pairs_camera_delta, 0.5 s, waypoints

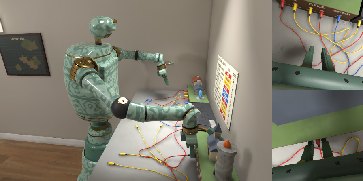R 264 294 850, 17 93 33, -20 36 -91, 21. L 247 -61 1442, 37 89 26, -21 36 -91, 21. Base. Camera 641, -5 -93 -36

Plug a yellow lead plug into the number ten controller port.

R: position x=-38 y=-56 z=+68 rotation rx=-1.3 ry=-17.4 rz=-12.0 | L: position x=+0 y=+0 z=+0 | base forward=+0 left=+0 turn_left=+0.0
